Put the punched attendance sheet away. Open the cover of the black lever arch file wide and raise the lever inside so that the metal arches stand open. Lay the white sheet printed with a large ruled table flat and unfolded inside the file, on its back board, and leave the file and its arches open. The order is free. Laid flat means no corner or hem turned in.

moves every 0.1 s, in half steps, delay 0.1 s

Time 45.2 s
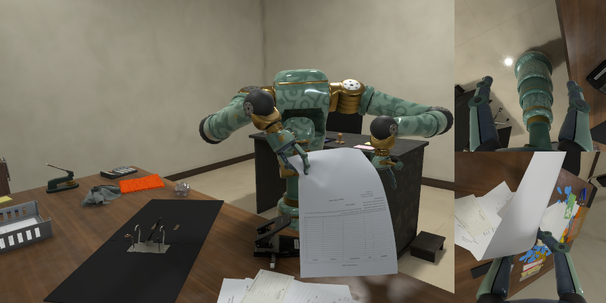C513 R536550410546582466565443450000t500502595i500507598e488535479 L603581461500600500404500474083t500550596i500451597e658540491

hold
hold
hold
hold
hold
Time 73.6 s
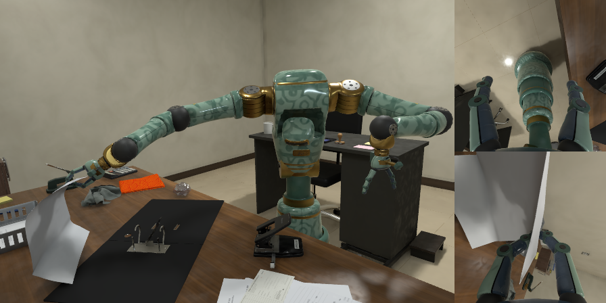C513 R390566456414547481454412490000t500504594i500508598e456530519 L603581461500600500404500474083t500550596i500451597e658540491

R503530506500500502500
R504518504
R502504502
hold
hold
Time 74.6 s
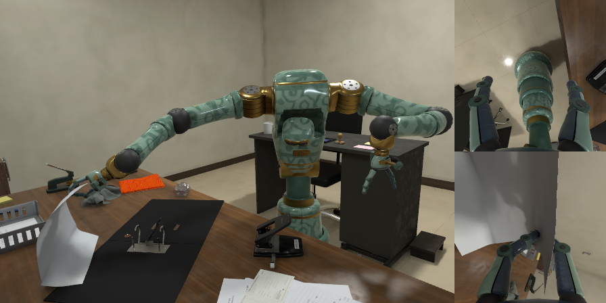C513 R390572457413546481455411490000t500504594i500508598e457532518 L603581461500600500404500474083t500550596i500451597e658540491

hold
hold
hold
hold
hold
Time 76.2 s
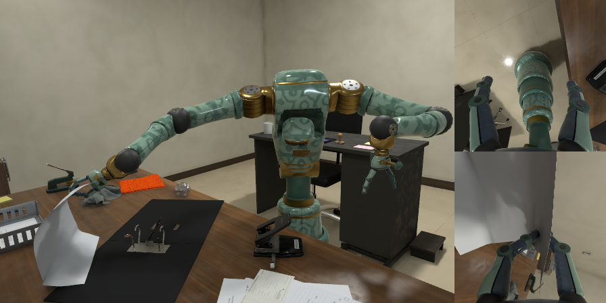C513 R390572457413546481455411490000t500504594i500508598e457532518 L603581461500600500404500474083t500550596i500451597e658540491

hold
hold
hold
hold
hold
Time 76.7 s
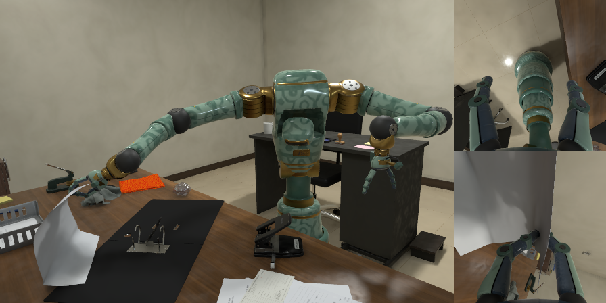C513 R390572457413546481455411490000t500504594i500508598e457532518 L603581461500600500404500474083t500550596i500451597e658540491

hold
hold
hold
hold
hold
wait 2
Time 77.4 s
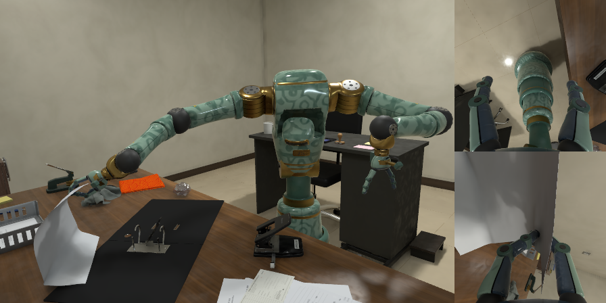C513 R390572457413546481455411490000t500504594i500508598e457532518 L603581461500600500404500474083t500550596i500451597e658540491

hold
hold
hold
hold
hold
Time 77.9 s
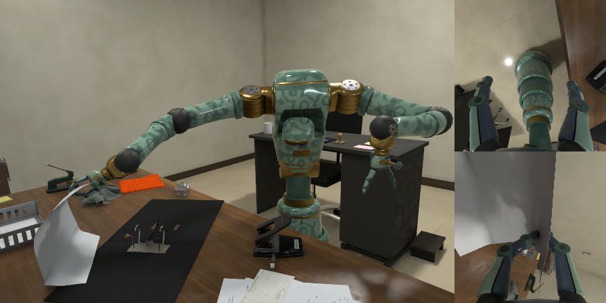C513 R390572457413546481455411490000t500504594i500508598e457532518 L603581461500600500404500474083t500550596i500451597e658540491

hold
hold
hold
hold
hold
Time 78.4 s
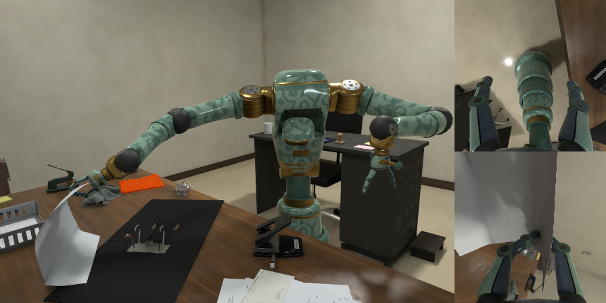C513 R390572457413546481455411490000t500504594i500508598e457532518 L603581461500600500404500474083t500550596i500451597e658540491

hold
hold
hold
hold
hold
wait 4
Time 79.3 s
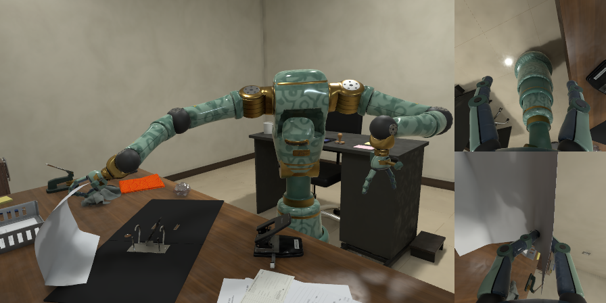C513 R390572457413546481455411490000t500505594i500508598e457532518 L603581461500600500404500474083t500550596i500451597e658540491

hold
hold
hold
hold
hold
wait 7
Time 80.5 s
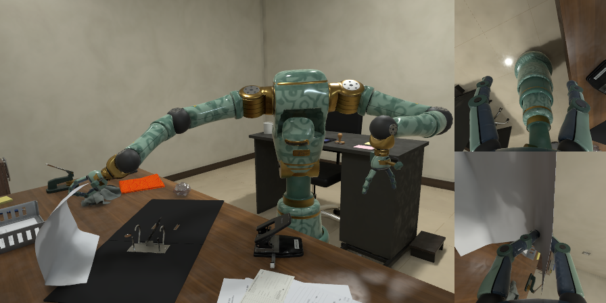C513 R390572457413546481455411490000t500505594i500508598e457532518 L603581461500600500404500474083t500550596i500451597e658540491

hold
hold
hold
hold
hold
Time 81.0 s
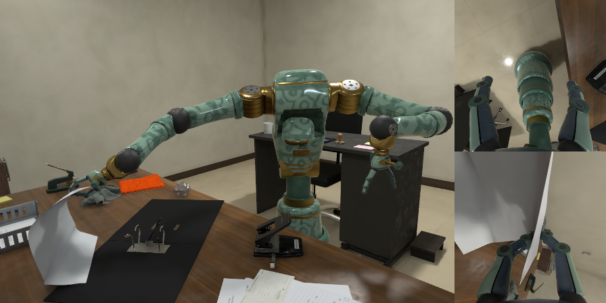C513 R390572457413546481455411490000t500505594i500508598e457532518 L603581461500600500404500474083t500550596i500451597e658540491

hold
hold
R499496508500504502500
R494496516500510502500
R492496525500516502500
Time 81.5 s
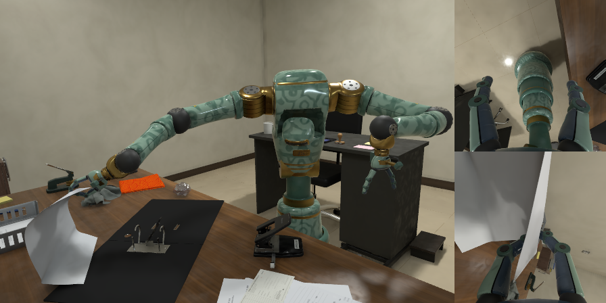C513 R389572458412545483456411491000t500505594i500508598e457532518 L603581461500600500404500474083t500550596i500451597e658540491

R489496533500520502500
R484496539500524502500
R484496541500526502500
R484496541500524502500
R484498539500524502500
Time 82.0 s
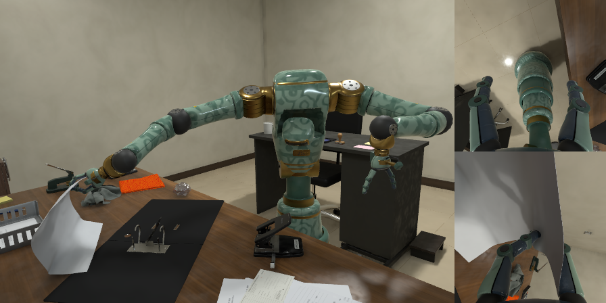C513 R385571467410544501456410500000t500505594i500508598e457533517 L603581461500600500404500474083t500550596i500451597e658540491

R486502539500524502500
R489506535500522502500
R493514529500518504500
R498524522500514504500
R500526516500510502500
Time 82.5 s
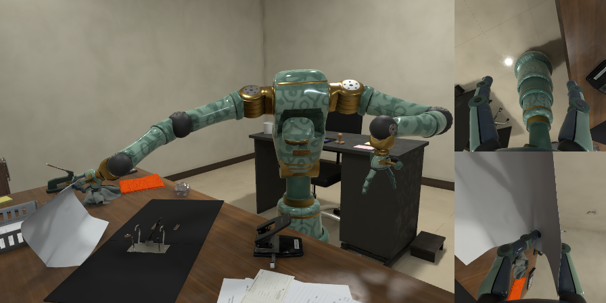C513 R381574476411541519460409509000t500505594i500508598e459535514 L603581461500600500404500474083t500550596i500451597e658540491

R503524512500508502500
R503514508
hold
hold
hold
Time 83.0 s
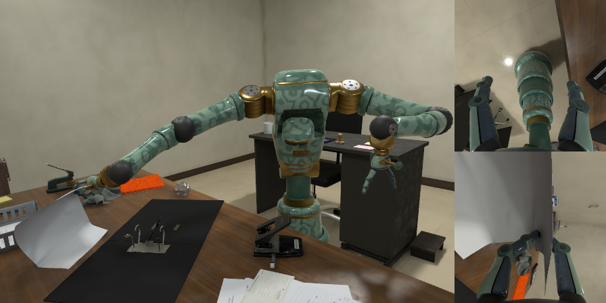C513 R381579478411540523461409511000t500505594i500508598e461539511 L603581461500600500404500474083t500550596i500451597e658540491

hold
hold
R504498502
hold
hold
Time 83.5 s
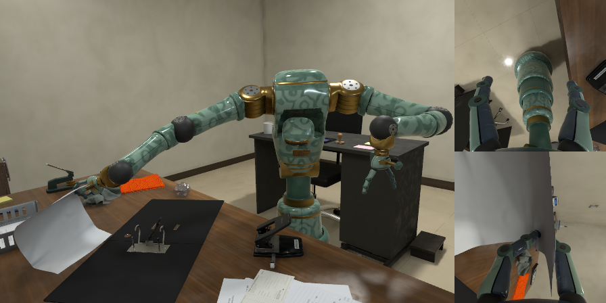C513 R381579478411540523461409511000t500505594i500508598e461539511 L603581461500600500404500474083t500550596i500451597e658540491

hold
hold
R500496502500498500500
R500498502500494500500
R498498500500490500500
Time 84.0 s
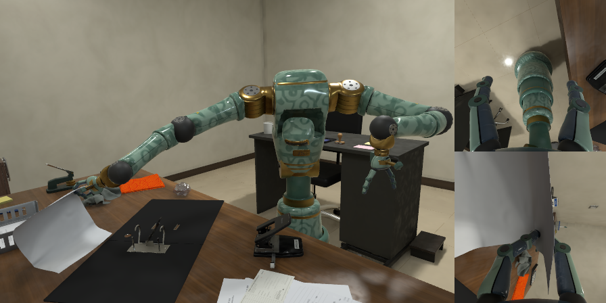C513 R381579478411540522461409510000t500505594i500508598e461539511 L603581461500600500404500474083t500550596i500451597e658540491

R496496500500486500500
R494498497500484500500
R494502497500484500500
R496508498500486500500
R498512500500488500500
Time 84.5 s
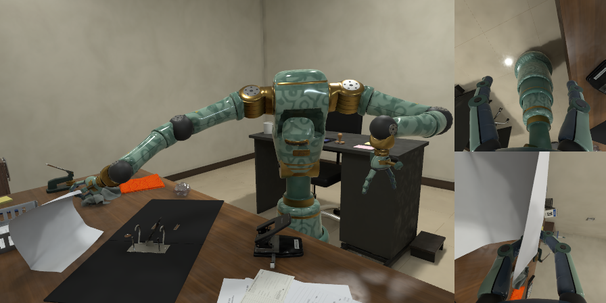C513 R379580477409540510460409504000t500505594i500509598e459538515 L603581461500600500404500474083t500550596i500451597e658540491

R500512500500492500500
R502510502500494500500
hold
R502498502
hold
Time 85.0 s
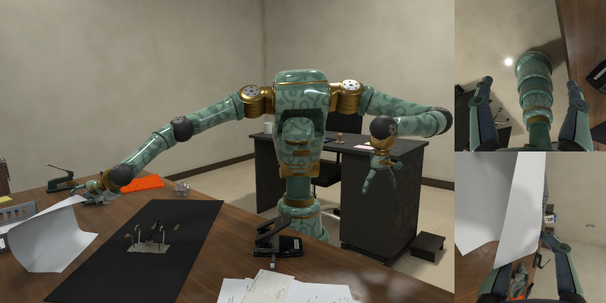C513 R379583477409541505459409502000t500505594i500509598e459539516 L603581461500600500404500474083t500550596i500451597e658540491

hold
R502498502
hold
hold
hold
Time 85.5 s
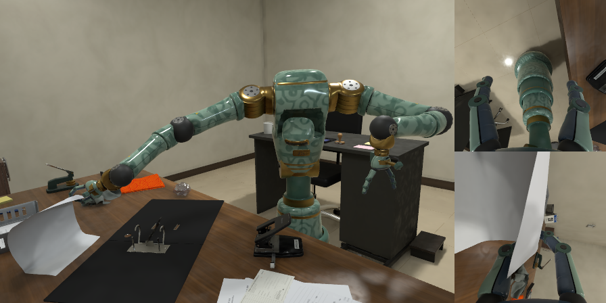C513 R379583476409541504459409502000t500506594i500509598e460539515 L603581461500600500404500474083t500550596i500451597e658540491

hold
hold
hold
hold
hold
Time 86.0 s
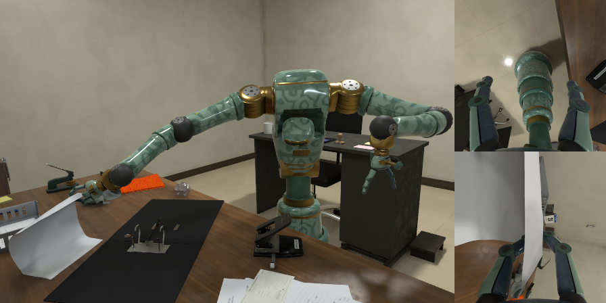C513 R379583476409541505459409502000t500506594i500510598e460539515 L603581461500600500404500474083t500550596i500451597e658540491

hold
hold
hold
hold
hold
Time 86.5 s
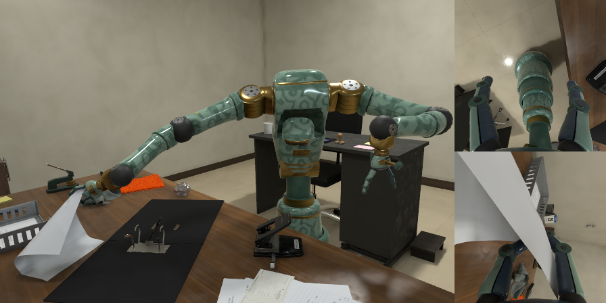C513 R379583476409541504459409502000t500506594i500510598e460539515 L602581461500600500404500474083t500550596i500451597e658540491

hold
hold
hold
hold
hold
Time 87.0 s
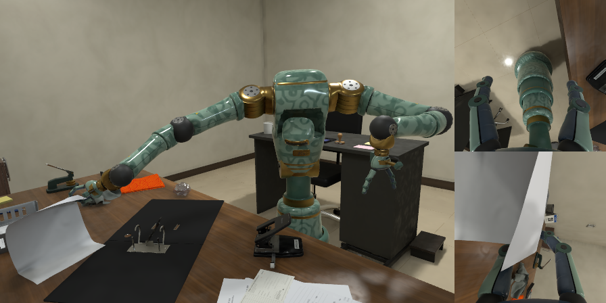C513 R379583476409541505459409502000t500506594i500510598e460539515 L602581461500600500404500474083t500550596i500451597e658540491

hold
hold
hold
hold
hold
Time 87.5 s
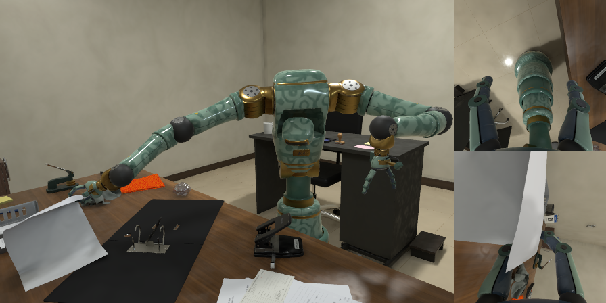C513 R379583476409541505459409502000t500506594i500510598e460539515 L602581461500600500404500474083t500550596i500451597e658540491

hold
hold
hold
hold
hold
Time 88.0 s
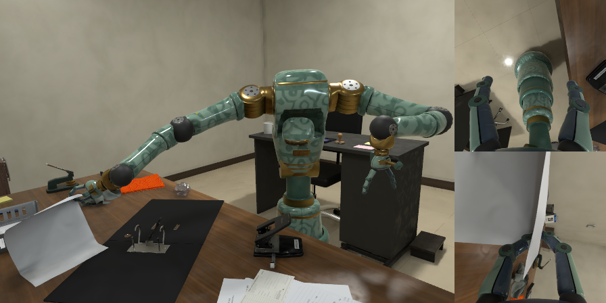C513 R379583476409541505459409502000t500506594i500510598e459539515 L603581461500600500404500474083t500550596i500451597e658540491

hold
hold
hold
Ri500458448
hold
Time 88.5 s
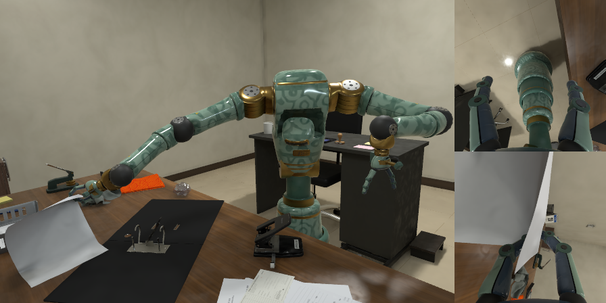C513 R379583476409541505459409502000t500506594i500510598e459539515 L603581461500600500404500474083t500550596i500451597e658540491

hold
hold
hold
hold
hold
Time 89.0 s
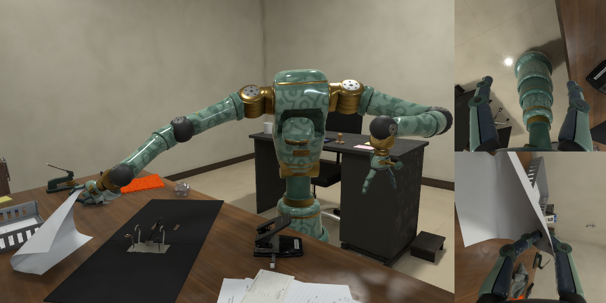C513 R379583476409541504459409502000t500507594i500510598e460539515 L602581461500600500404500474083t500550596i500451597e658540491

hold
hold
Rt500523474
Rt500525472
hold
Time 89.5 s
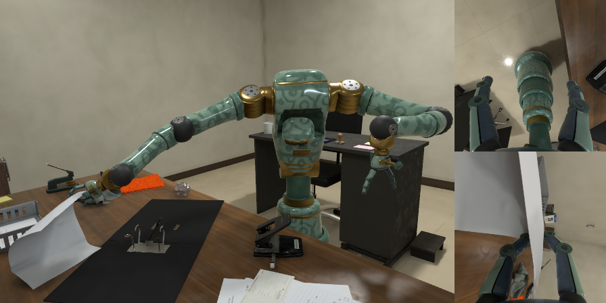C513 R379583476409541505459409502000t500506595i500511598e459539515 L603581461500600500404500474083t500550596i500451597e658540491

hold
hold
Rt500525471
hold
hold
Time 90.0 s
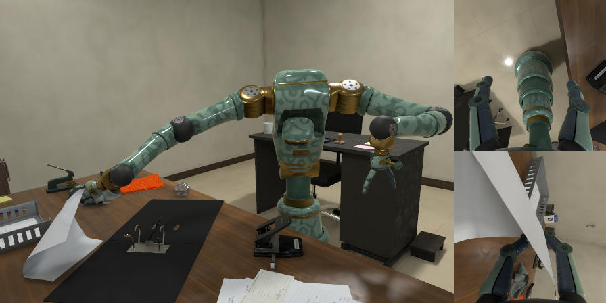C513 R379583476409541505459409502000t500506595i500511598e460539515 L602581461500600500404500474083t500550596i500451597e658540491

hold
hold
hold
hold
hold
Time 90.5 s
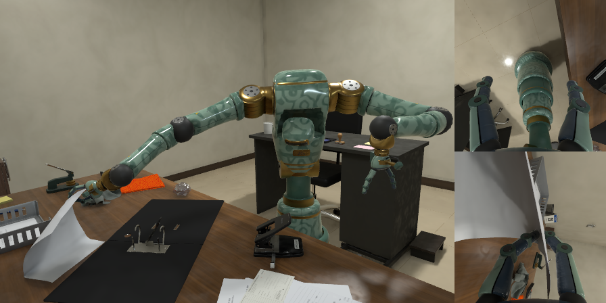C513 R379583476409541505459409502000t500506595i500511598e460539515 L603581461500600500404500474083t500550596i500451597e658540491

hold
hold
hold
R519490494500498500500
R536484483500494498500
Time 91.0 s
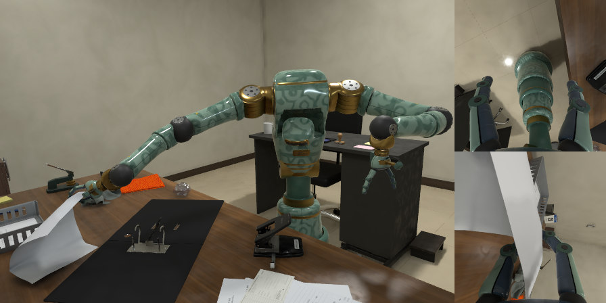C513 R379583476409541504459409502000t500506595i500511598e460539515 L602581461500600500404500474083t500550596i500451597e658540491

R542480478498494498500
R545480476498494498500
R547480476500492498500
R547480476500492498500
R547484476500494498500
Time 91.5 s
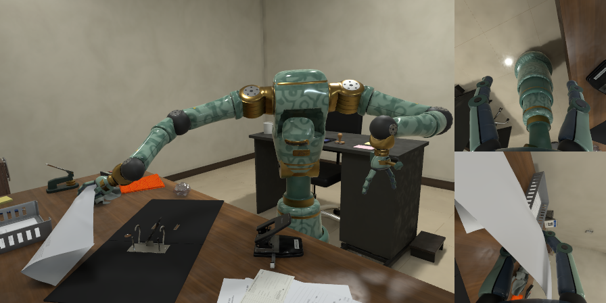C513 R391578469410543498457410499000t500506595i500511598e456534521 L603581461500600500404500474083t500550596i500451597e658540491

R549490475500494498500
R549494475500494498500
R547498476500494498500
R547504474500494500500
R547508474500494500500e506504484
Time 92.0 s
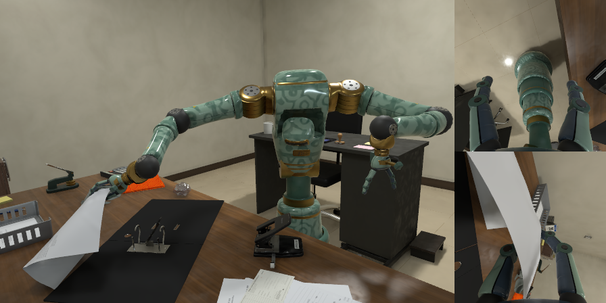C513 R403577462411544493456410496000t500506594i500511598e456533522 L603581461500600500404500474083t500550596i500451597e658540491

R545512474500494498500e506502478
R543514476e508510479
R542520478500496498500e510518481
R538524482e510516479
R534528483
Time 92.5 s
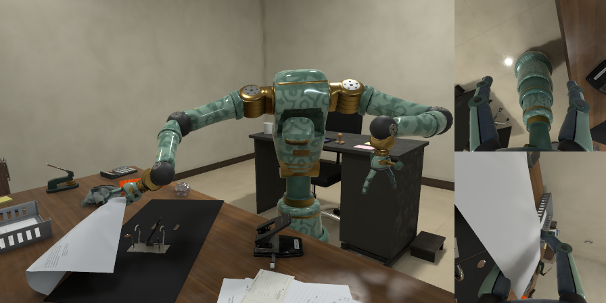C513 R415581455412546489455411494000t500506594i500511598e458535518 L603581461500600500404500474083t500550596i500451597e658540491

R532530483
R527532489500498498500
R525532490
R523532490
R519528492
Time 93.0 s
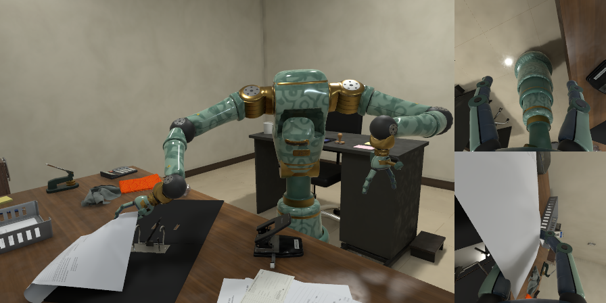C513 R422591450412546489454411494000t500506595i500511598e461540512 L603581461500600500404500474083t500550596i500451597e658540491

R510514497
R504504500
hold
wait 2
R502496502
hold
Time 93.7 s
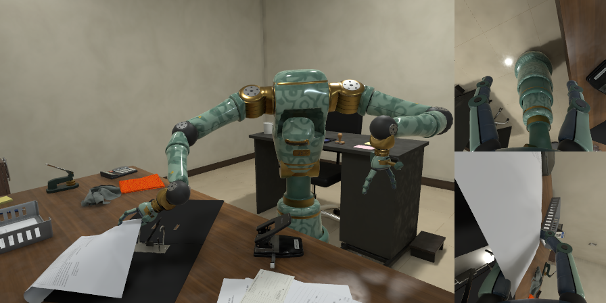C513 R424594449412546489454411494000t500506595i500511598e463543510 L603581461500600500404500474083t500550596i500451597e658540491

hold
hold
hold
hold
hold
hold
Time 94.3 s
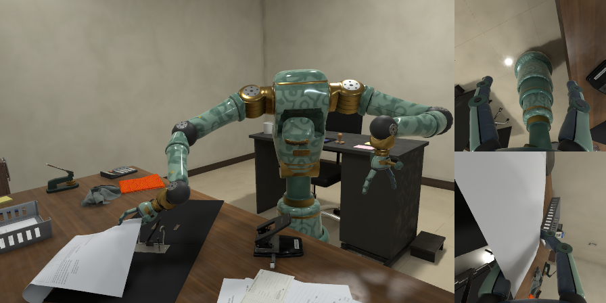C513 R424594449412546489454411494000t500506595i500511598e463543510 L603581461500600500404500474083t500550596i500451597e658540491

hold
hold
hold
hold
hold
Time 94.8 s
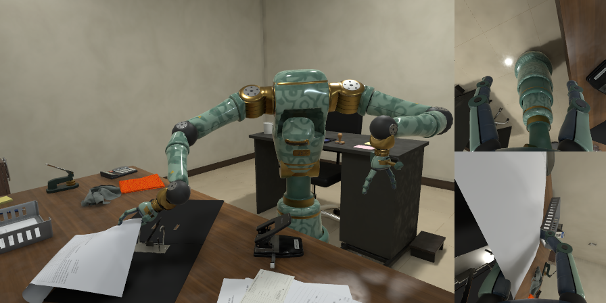C513 R424594449412546489454411494000t500506595i500511598e463543510 L603581461500600500404500474083t500550596i500451597e658540491

hold
hold
hold
hold
hold
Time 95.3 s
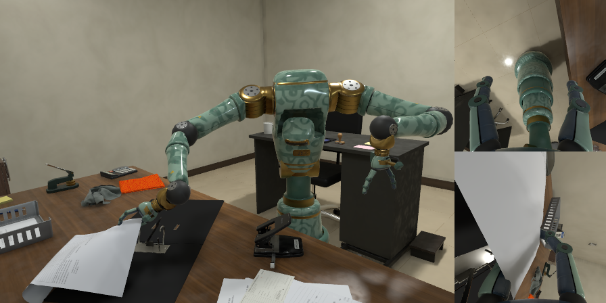C513 R424594449412546489454411494000t500506595i500511598e463543510 L603581461500600500404500474083t500550596i500451597e658540491

hold
hold
hold
hold
hold
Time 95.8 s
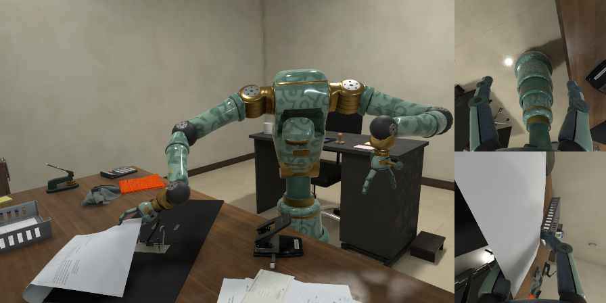C513 R424594449412546489454411494000t500506595i500511598e463543510 L603581461500600500404500474083t500550596i500451597e658540491

hold
hold
hold
hold
hold
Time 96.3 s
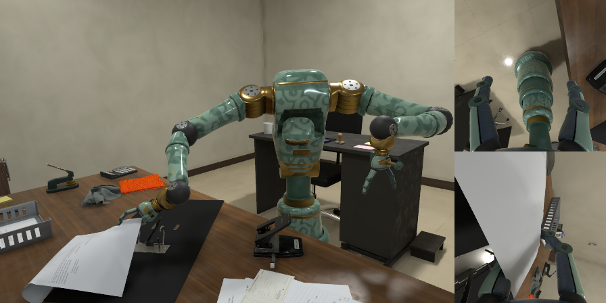C513 R424594449412546489454411494000t500507594i500511598e463543510 L603581461500600500404500474083t500550596i500451597e658540491

hold
hold
hold
hold
hold
hold
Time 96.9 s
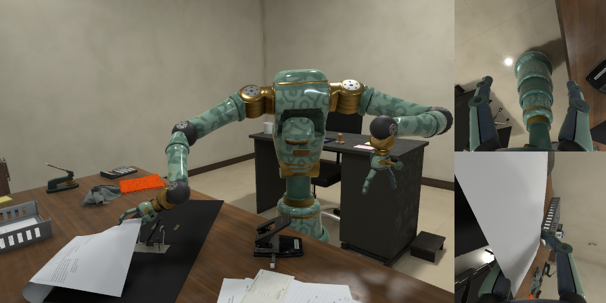C513 R424594449412546489454411494000t500506595i500511598e463543510 L603581461500600500404500474083t500550596i500451597e658540491

hold
hold
hold
hold
hold
hold
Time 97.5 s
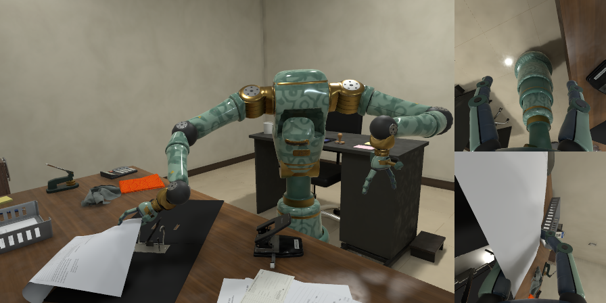C513 R424594449412546489454411494000t500506595i500511598e463543510 L603581461500600500404500474083t500550596i500451597e658540491

hold
hold
hold
hold
hold
hold
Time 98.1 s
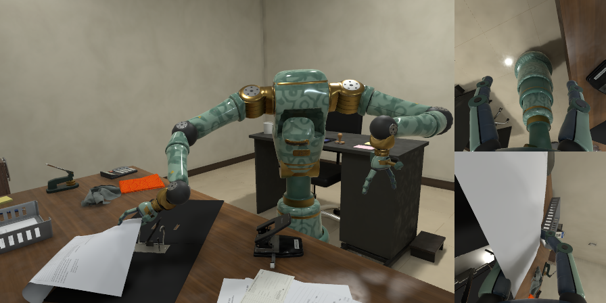C513 R424594449412546489454411494000t500506595i500511598e463543510 L603581461500600500404500474083t500550596i500451597e658540491

hold
hold
hold
hold
hold
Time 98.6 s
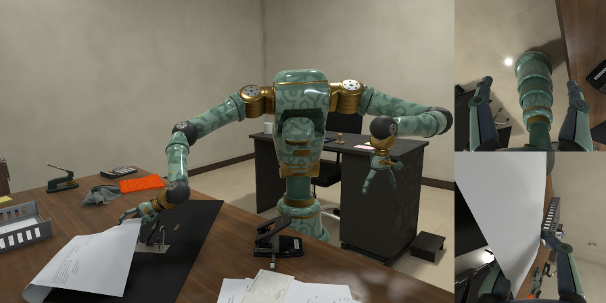C513 R424594449412546489454411494000t500507594i500511598e463543510 L603581461500600500404500474083t500550596i500451597e658540491

hold
hold
hold
hold
R502500502
